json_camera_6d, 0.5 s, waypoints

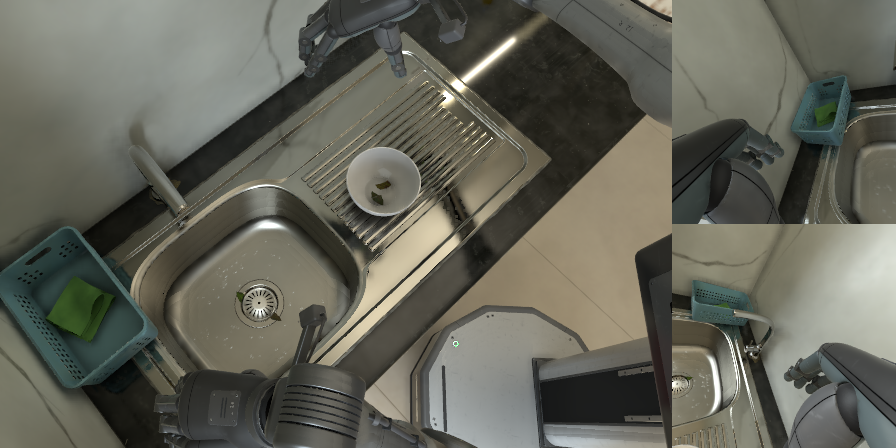R 29 -237 783, -4 35 94, -100 -5 -2, 114, tips 18 -13 147, 25 124 148, 5 125 149, -15 125 145, -33 123 122. L -134 224 673, -4 35 94, 100 5 2, 114, tips 18 13 147, 25 -124 148, 5 -124 149, -15 -125 145, -33 -123 122. Camera 1201, 4 -35 -94
{"right": {"position": [0.029, -0.237, 0.783], "rotation": [-0.040, 0.935, -0.351, -0.999, -0.050, -0.019], "gripper": 0.114, "thumb": [0.018, -0.013, 0.147], "index": [0.025, 0.124, 0.148], "middle": [0.005, 0.125, 0.149], "ring": [-0.015, 0.125, 0.145], "little": [-0.033, 0.123, 0.122]}, "left": {"position": [-0.134, 0.224, 0.673], "rotation": [0.041, -0.935, 0.352, 0.999, 0.051, 0.019], "gripper": 0.114, "thumb": [0.018, 0.013, 0.147], "index": [0.025, -0.124, 0.148], "middle": [0.005, -0.124, 0.149], "ring": [-0.015, -0.125, 0.145], "little": [-0.033, -0.123, 0.122]}}

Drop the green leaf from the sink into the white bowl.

{"right": {"position": [0.029, -0.236, 0.784], "rotation": [-0.040, 0.935, -0.351, -0.999, -0.050, -0.019], "gripper": 0.083, "thumb": [0.018, -0.013, 0.147], "index": [0.018, 0.124, 0.147], "middle": [0.007, 0.054, 0.103], "ring": [-0.013, 0.053, 0.110], "little": [-0.026, 0.059, 0.118]}, "left": {"position": [-0.134, 0.224, 0.673], "rotation": [0.041, -0.935, 0.352, 0.999, 0.051, 0.019], "gripper": 0.114, "thumb": [0.018, 0.013, 0.147], "index": [0.025, -0.124, 0.148], "middle": [0.005, -0.124, 0.149], "ring": [-0.015, -0.125, 0.145], "little": [-0.033, -0.123, 0.122]}}
